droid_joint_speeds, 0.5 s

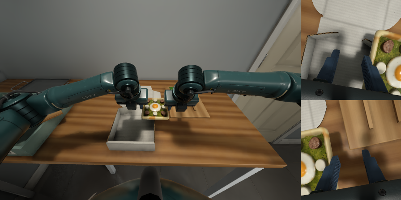R joints 94 37 -91 119 -113 87 84, 461 -108 997, 44 -2 -90, -1 -100 1, 39. L joints 77 27 -73 113 -122 101 77, 470 64 997, 43 0 -90, -1 -100 -1, 40. Torso joints 394. Base. Head 0 40. Camera 115 0 1331, 77 0 -64, 0 -100 0

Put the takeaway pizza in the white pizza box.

[-0.01, -0.47, 0.02, 0.03, 0.00, 0.21, 0.48, 0.64, -0.07, 0.54, 0.08, 0.50, 0.13, -0.04, -0.03, 0.63, -0.002, 0.000, 0.000, 0.000, 0.00, 0.00]
